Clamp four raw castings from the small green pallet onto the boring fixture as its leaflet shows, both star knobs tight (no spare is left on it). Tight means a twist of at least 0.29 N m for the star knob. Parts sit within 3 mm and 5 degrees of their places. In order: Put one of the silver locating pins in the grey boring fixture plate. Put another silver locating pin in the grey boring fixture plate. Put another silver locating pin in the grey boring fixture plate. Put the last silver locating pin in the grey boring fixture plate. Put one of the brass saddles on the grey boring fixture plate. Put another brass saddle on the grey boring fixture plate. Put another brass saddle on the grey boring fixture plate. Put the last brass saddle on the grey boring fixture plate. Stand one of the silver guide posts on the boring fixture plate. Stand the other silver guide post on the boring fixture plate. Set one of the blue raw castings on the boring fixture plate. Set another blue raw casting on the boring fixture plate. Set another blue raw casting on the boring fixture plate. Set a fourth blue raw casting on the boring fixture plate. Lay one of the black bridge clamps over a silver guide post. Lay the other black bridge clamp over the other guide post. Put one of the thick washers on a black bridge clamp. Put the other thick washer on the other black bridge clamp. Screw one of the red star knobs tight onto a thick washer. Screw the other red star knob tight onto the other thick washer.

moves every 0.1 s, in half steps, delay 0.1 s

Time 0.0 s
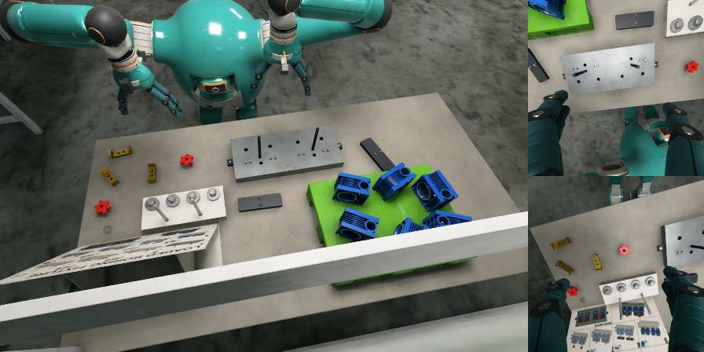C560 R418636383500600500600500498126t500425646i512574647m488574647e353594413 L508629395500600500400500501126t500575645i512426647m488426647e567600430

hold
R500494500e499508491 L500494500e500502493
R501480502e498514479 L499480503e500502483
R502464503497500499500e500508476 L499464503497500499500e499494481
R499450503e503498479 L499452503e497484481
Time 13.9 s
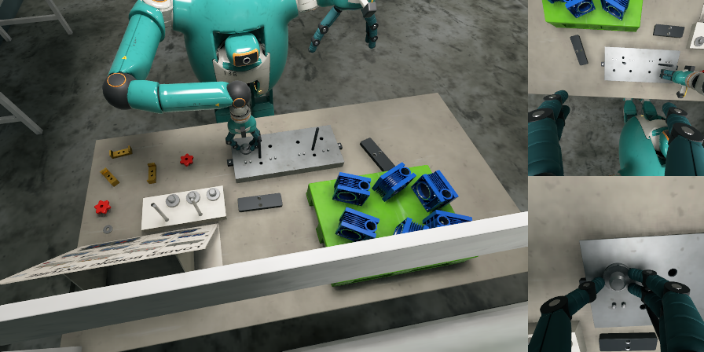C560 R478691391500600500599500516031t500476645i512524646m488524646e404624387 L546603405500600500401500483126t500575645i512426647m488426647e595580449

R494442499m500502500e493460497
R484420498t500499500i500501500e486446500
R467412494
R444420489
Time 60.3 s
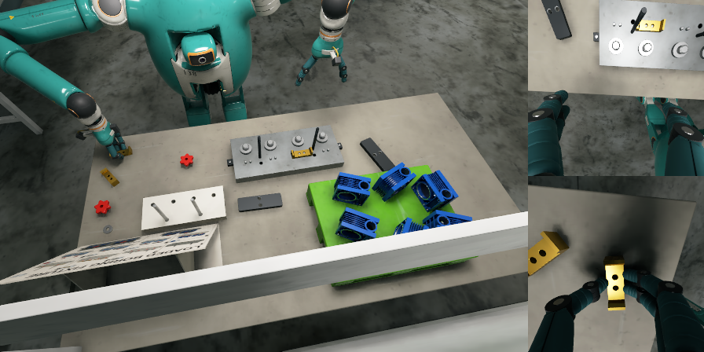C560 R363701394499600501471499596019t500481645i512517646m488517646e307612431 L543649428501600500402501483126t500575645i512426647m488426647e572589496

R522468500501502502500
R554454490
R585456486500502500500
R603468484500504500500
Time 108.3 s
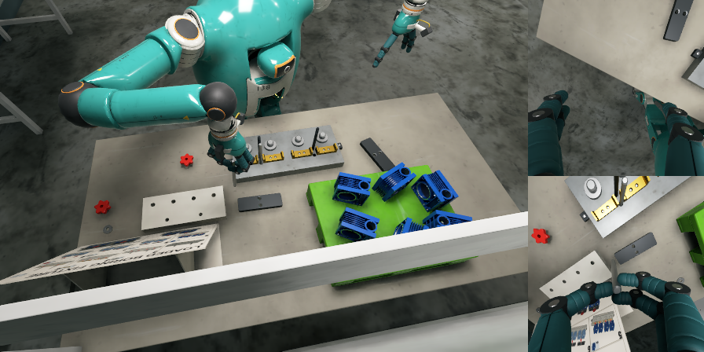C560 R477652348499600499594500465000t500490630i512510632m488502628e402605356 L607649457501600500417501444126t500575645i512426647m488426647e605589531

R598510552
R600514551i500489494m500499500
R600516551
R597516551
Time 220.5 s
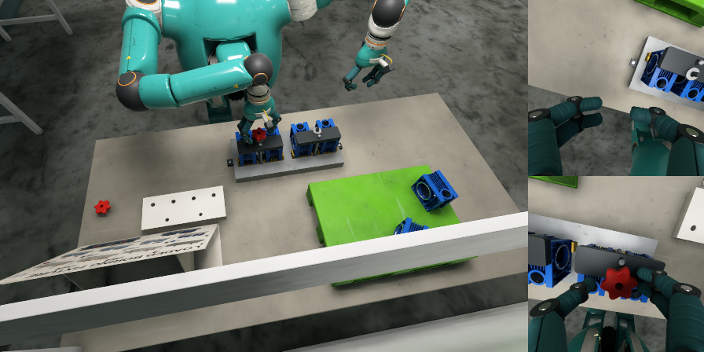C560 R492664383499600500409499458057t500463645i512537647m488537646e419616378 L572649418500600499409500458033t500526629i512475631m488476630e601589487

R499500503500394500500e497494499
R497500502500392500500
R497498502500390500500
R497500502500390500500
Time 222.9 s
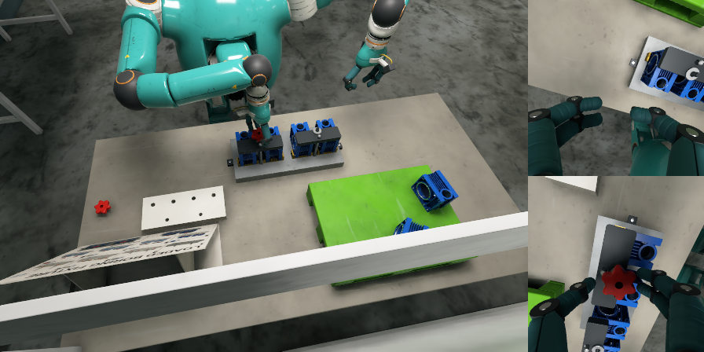C560 R492664382499600500447500585056t500463645i512536647m488536646e419615378 L572649418500600499409500458033t500526629i512475631m488476630e601589487

R501500502500456500500t500505500i500495500m500495500
R500500500500484500500t500505500i500495500m500495500
R500500500t500505500i500495500m500495500
R500500500500510500500t500505500i500495500m500495500
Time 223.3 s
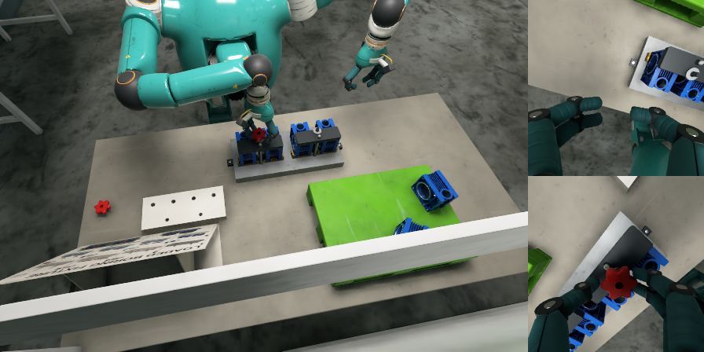C560 R492664382499600500420499560043t500470645i512530647m488530646e419615378 L572649418500600499409500458033t500526629i512475631m488476630e601589487

R500500500500548500500t500505500i500499500m500495500
R499500498499588498500t500499500m500499500
R499500498499606498500t500512496i500489497m500491498
R497500499500610500500t500525490i500479493m500482494e497496499
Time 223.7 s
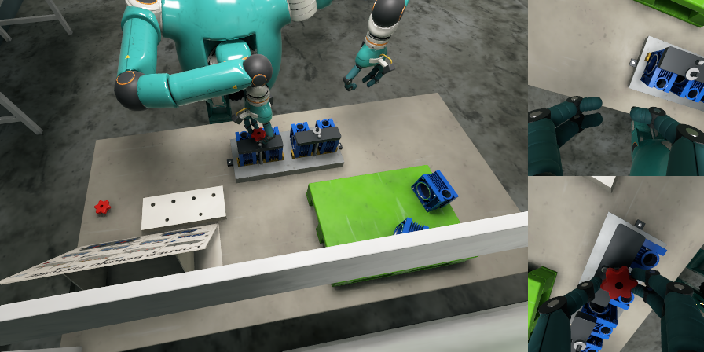C560 R491664382499600500445500584039t500472646i512529647m488527647e419616378 L572649418500600499409500458033t500526629i512475631m488476630e601589487

R497500499500610500500t500532486i500474491m500476491
R497500499500610500500t500530487i500477492m500478492
R498498501500612500500t500525490i500481494m500481494
R498498501500612500500t500528488i500479493m500478493
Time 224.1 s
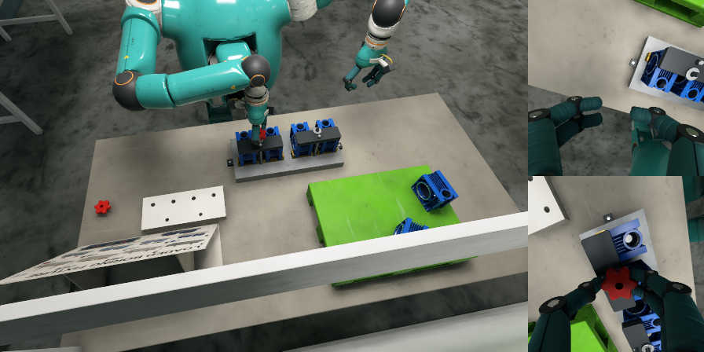C560 R491664382499600500524500597034t500475645i512526646m488525646e418616377 L572649418500600499409500458033t500526629i512475631m488476630e601589487

R499498503500610500500t500531486i500476492m500476492e497496499
R499498503500610500500t500532485i500475491m500475491
R501498502500610500500
R501498502499610498500
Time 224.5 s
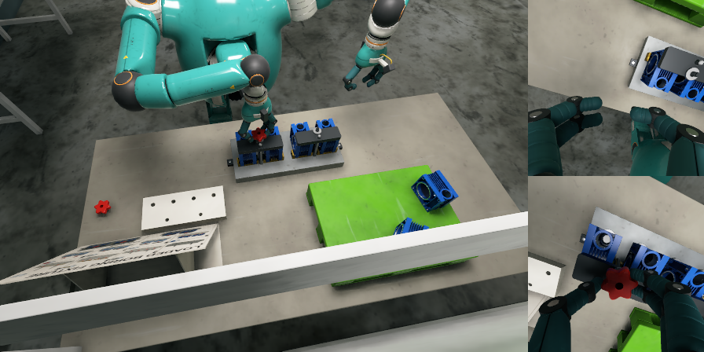C560 R490664383499600500588501548034t500475645i512525646m488525646e418616377 L572649418500600499409500458033t500526629i512475631m488476630e601589487

R501498502499612498500
R503498501500612500500e501494502
R503498501500610500500
R503498501500610500500
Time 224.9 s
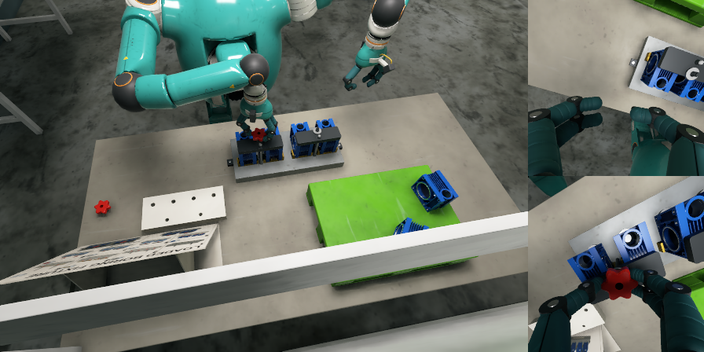C560 R490664384499600500595501468033t500475645i512525646m488525646e418616377 L572649418500600499409500458033t500526629i512475631m488476630e601589487

R504498499500612500500
R504498499500612500500
R504498499500610500500e502496499
R503498498500610500500
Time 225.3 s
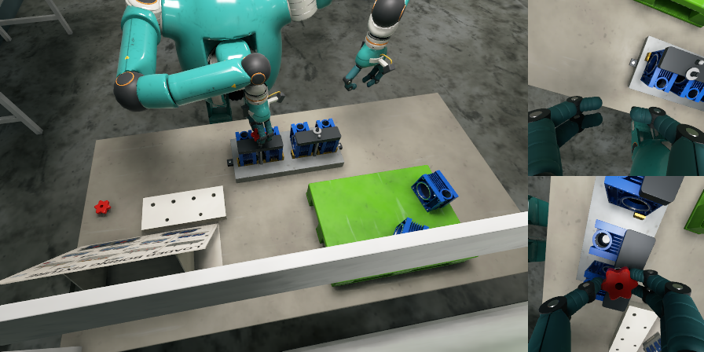C560 R491664384499600500541501409033t500475645i512525646m488525646e418616378 L572649418500600499409500458033t500526629i512475631m488476630e601589487

R503498498500610500500
R503498498498610501500
R502498496498612501500
R502498496500610500500t500523491i500483495m500482494e500496500
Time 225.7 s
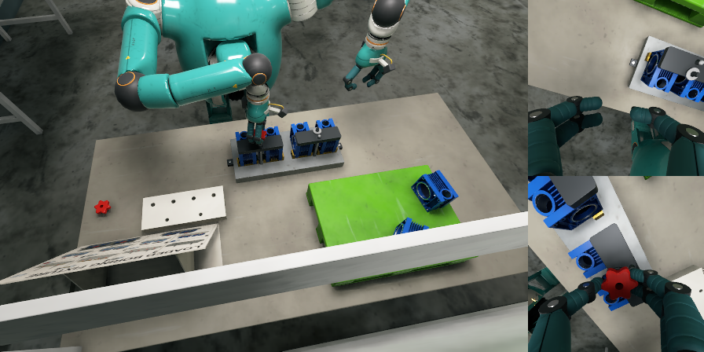C560 R492664384499600500461500408033t500475645i512525646m488525646e419616378 L572649418500600499409500458033t500526629i512475631m488476630e601589487

R501498497499596498500t500508498i500494499m500494499
R501498497500578500500t500499500i500501500m500501500
R501498497500544500500t500498500i500502500m500502500
R500500500t500498500i500503500m500503500
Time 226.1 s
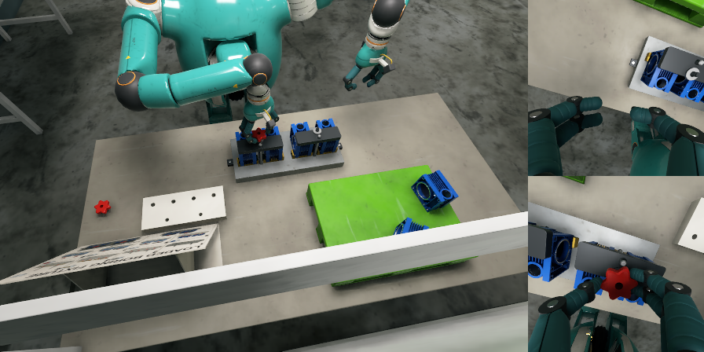C560 R492664383499600500410499456036t500473645i512526646m488526646e419616378 L572649418500600499409500458033t500526629i512475631m488476630e601589487

Rt500497500i500504500m500504500
Rt500491500i500510500m500509500
Ri500510500m500509500
Ri500506500m500506500
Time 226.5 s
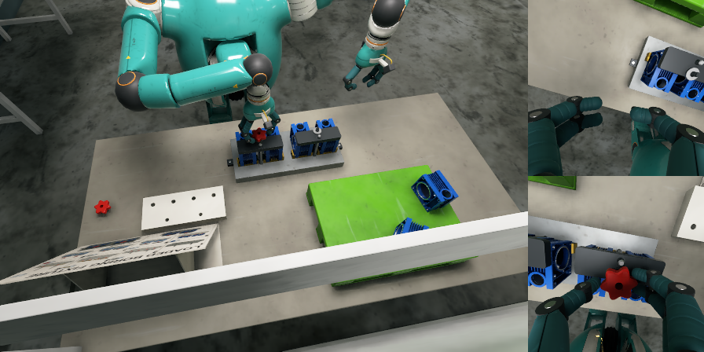C560 R492664383499600500408499462045t500468645i512531646m488531646e419616378 L572649418500600499409500458033t500526629i512475631m488476630e601589487

R500500500500492500500t500496500i500503500m500503500
R500500500500454500500
R499500503500414500500m500501500
R498500504500394500500
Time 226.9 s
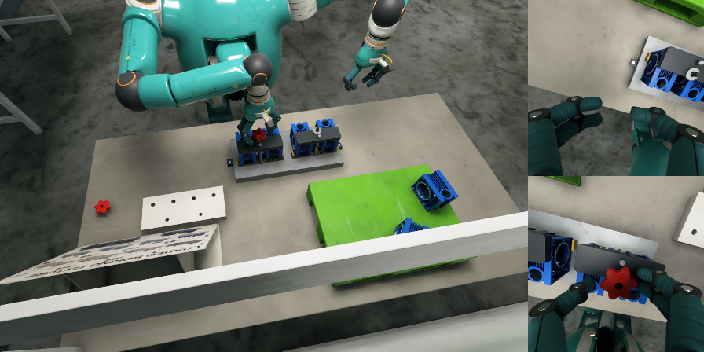C560 R492664383499600500414499449058t500462645i512537646m488537646e419616378 L572649418500600499409500458033t500526629i512475631m488476630e601589487

R497500502500390500500
R496500501500390500500
R496500501500390500500
R497500499500390500500e497492499
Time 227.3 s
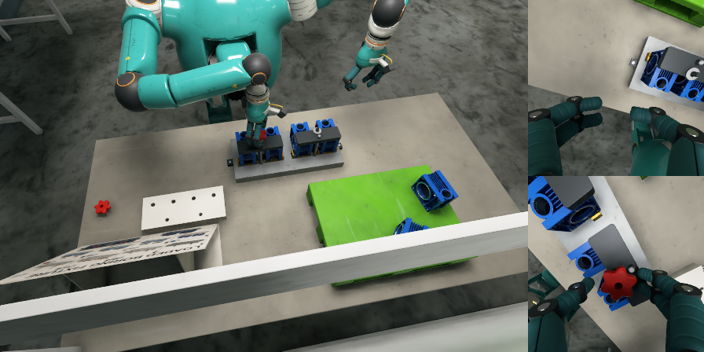C560 R491664384499600500478500403059t500461645i512538646m488537646e419617378 L572649418500600499409500458033t500526629i512475631m488476630e601589487

R497500499500390500500
R497498499500390500500
R496500498500390500500
R498500497500392500500
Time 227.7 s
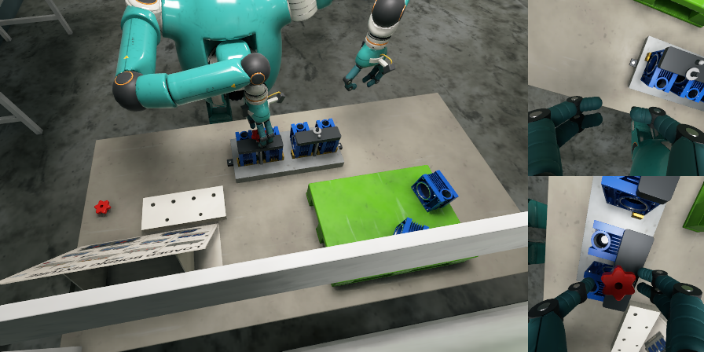C560 R491664384499600500556500417059t500461645i512538646m488537646e418616377 L572649418500600499409500458033t500526629i512475631m488476630e601589487

R499500496500392500500
R499500496500390500500
R501500497498390501500
R501500497498390501500
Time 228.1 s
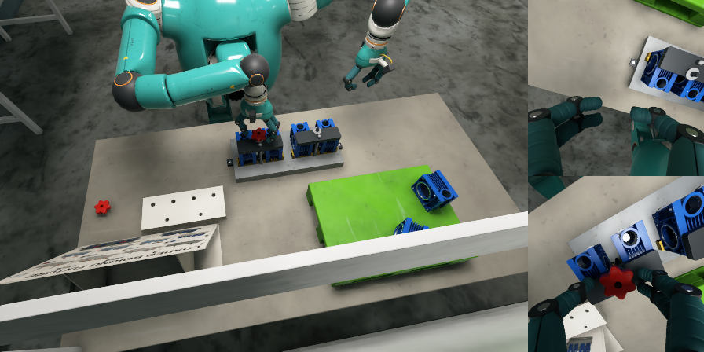C560 R490664383500600500599500485059t500461645i512538646m488537646e417616377 L572649418500600499409500458033t500526629i512475631m488476630e601589487

R501500497500390500500
R501500497500390500500
R501500497500390500500
R503500498500390500500e503492501
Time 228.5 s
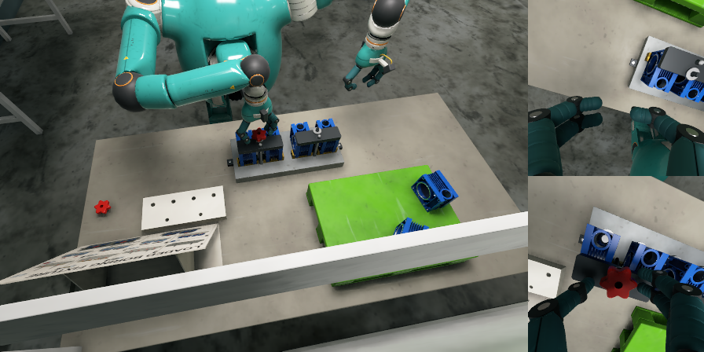C560 R490664382500600500578501562059t500461645i512538646m488537646e418616377 L572649418500600499409500458033t500526629i512475631m488476630e601589487

R504500499500390500500
R504498499500390500500
R503500501500392500500
R503500501498390501500
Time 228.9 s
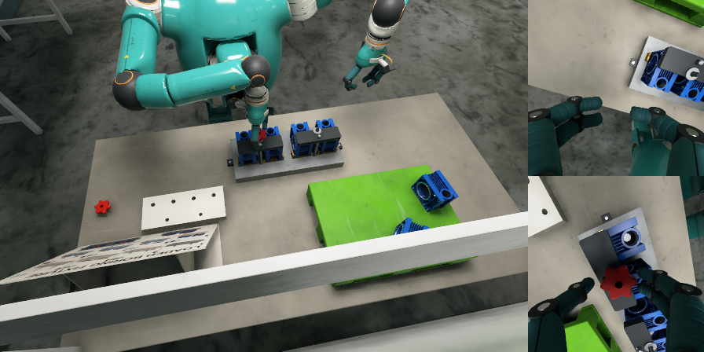C560 R491664382500600500507500600059t500461645i512538646m488537646e418616378 L572649418500600499409500458033t500526629i512475631m488476630e601589487

R503500501498398501500
R503500501500436500500
R500500500500476500500
R500500500
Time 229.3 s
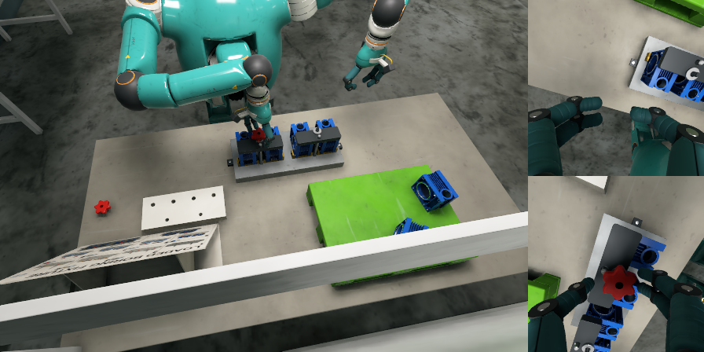C560 R492664382499600500443500582059t500461645i512538646m488537646e419616378 L572649418500600499409500458033t500526629i512475631m488476630e601589487

hold
R500500500500500500500t500504500i500496500m500496500
R494500499500490500500t500505500i500495500m500495500
R491500497500482500500
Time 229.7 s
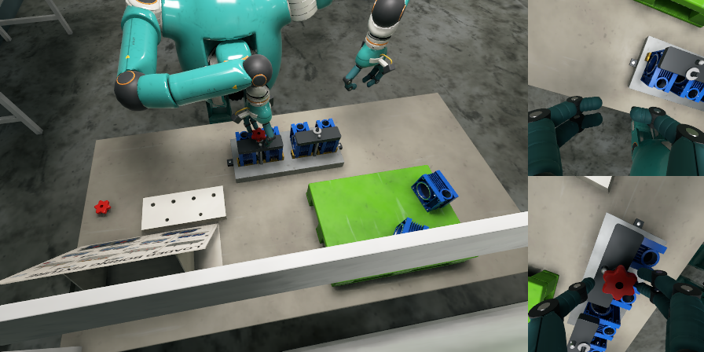C560 R491664382499600500440500580056t500463645i512536646m488536646e419616378 L572649418500600499409500458033t500526629i512475631m488476630e601589487

R492500496500486500500t500505500i500495500m500495500
Rt500505500i500495500m500495500
Ri500495500m500495500
Rt500504500i500495500m500495500
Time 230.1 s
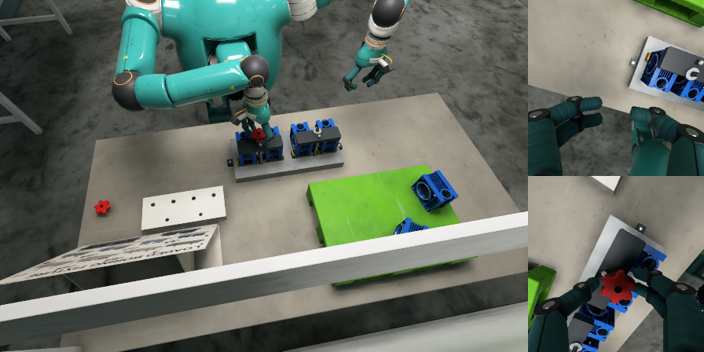C560 R490664382499600500434500575044t500469645i512531646m488530646e418616378 L572649418500600499409500458033t500526629i512475631m488476630e601589487

Rt500504500i500495500m500495500
Rt500504500i500495500m500501500
R500500500t500504500i500495500m500501500
R500500500500506500500t500504500i500495500
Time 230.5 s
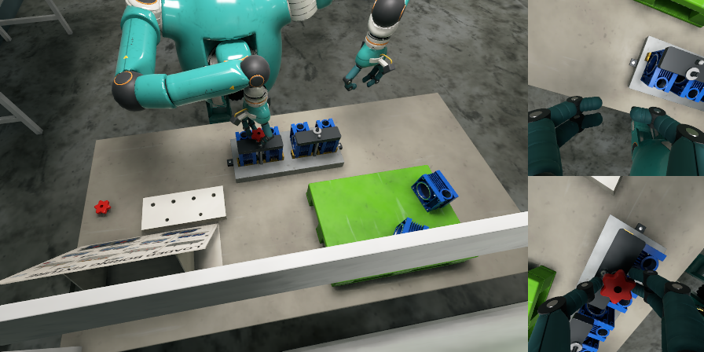C560 R490664382499600500434500575036t500473645i512525646m488529647e418616378 L572649418500600499409500458033t500526629i512475631m488476630e601589487

R498500501500534500500t500504500i500495500
R497500502500562500500t500504500i500495500
R498500504500574500500t500499500i500495500e497496499
R499500506500578500500i500494500
